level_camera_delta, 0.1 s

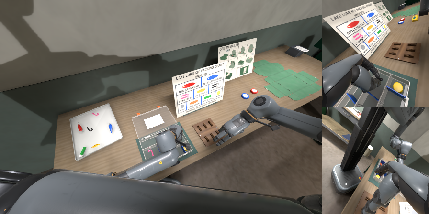R 332 574 220, -5 100 -5, -91 -7 -41, 96, tips 17 -13 122, 29 105 124, 6 107 125, -13 40 66. L 107 650 247, 25 96 -9, -24 -2 -97, 0, tips 17 -37 123, 24 -55 124, 6 -44 70, -13 -41 63. Base. Head 6 54. Camera 729, 0 81 58, 100 0 0

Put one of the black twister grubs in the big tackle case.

Rt500500500i501502499m500500500r500500500 L500515501t500499500i500501500m500500500r500500501 B500500500
